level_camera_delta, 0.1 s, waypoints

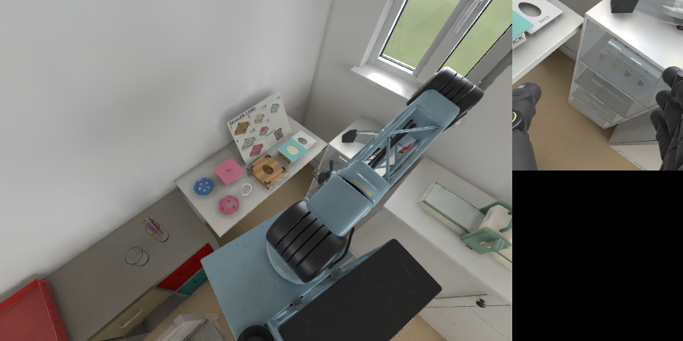R 393 959 606, 35 60 72, 94 -22 -27, 140, tips 0 -81 179, 30 83 180, 0 83 180, -30 83 180. Camera 1135, 0 84 54, 100 0 0

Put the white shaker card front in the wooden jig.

R467513592489513508510t500493497i500503498m500503498r500503498
